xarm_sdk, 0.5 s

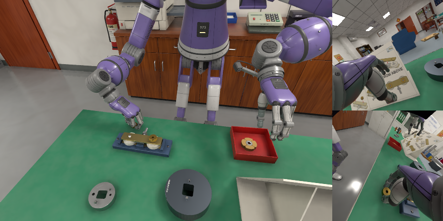R 433 -234 16, 0 0 -100, 20 98 0, 20, tips 15 29 124, 24 64 125, 6 64 125, -10 40 64. L 530 218 172, 42 2 -91, -88 -22 -41, 66, tips 15 -6 124, 24 -87 126, 6 -87 125, -10 -40 66. Base. Camera 912 40 534, -74 -20 -65, -22 97 -5
right.set_servo_cartesian([432.6, -233.9, 16.2, -179.8, 0.2, 168.5])
right.set_gripper_position(181)
right.move_thumb(15.2, 28.6, 124.1)
right.move_index(23.7, 64.0, 125.2)
right.move_middle(5.9, 64.1, 125.3)
right.move_ring(-9.9, 40.2, 63.6)
left.set_servo_cartesian([529.7, 217.5, 172.3, -155.5, -4.0, -77.8])
left.set_gripper_position(587)
left.move_thumb(14.7, -5.9, 124.2)
left.move_index(23.9, -87.5, 125.6)
left.move_middle(5.9, -87.0, 125.2)
left.move_ring(-9.9, -40.1, 65.5)
base.move(0.0, 0.0, 0.0)

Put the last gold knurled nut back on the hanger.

right.set_servo_cartesian([443.2, -230.5, 86.1, -179.8, 0.2, 168.5])
right.set_gripper_position(46)
right.move_thumb(16.1, 39.1, 121.2)
right.move_index(23.0, 59.8, 124.3)
right.move_middle(6.5, 58.1, 123.2)
right.move_ring(-9.9, 40.2, 58.9)
left.set_servo_cartesian([529.6, 217.6, 172.0, -155.5, -4.0, -77.8])
left.set_gripper_position(586)
left.move_thumb(14.8, -6.0, 124.3)
left.move_index(23.9, -87.3, 125.6)
left.move_middle(5.9, -86.4, 125.2)
left.move_ring(-9.9, -40.3, 65.3)
